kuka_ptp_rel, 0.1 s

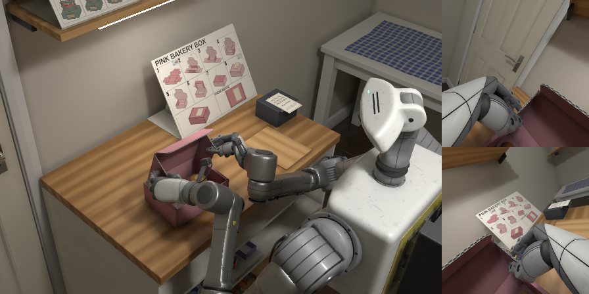R joints 36 21 -57 119 -27 -105 144, 623 -69 1013, 82 36 -46, 40 -92 0, 2, tips 18 44 133, 26 63 136, 7 61 136, -11 47 60. L joints 20 16 -35 124 -24 -81 118, 634 117 1011, 72 -52 -46, -58 -81 -1, 3, tips 17 -42 133, 27 -64 137, 7 -60 135, -12 -46 60. Torso joints 724. Base. Camera -237 875 2040, 51 -59 -62, -74 -67 3

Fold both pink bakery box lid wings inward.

R: PTP_REL {A1 -2.31, A2 -0.58, A3 0.31, A4 -0.23, A5 -2.49, A6 1.99, A7 0.16}
R: GRIP(0.0)
L: PTP_REL {A1 -1.71, A2 0.20, A3 -0.43, A4 -0.19, A5 -1.49, A6 2.11, A7 1.09}
L: GRIP(0.0)
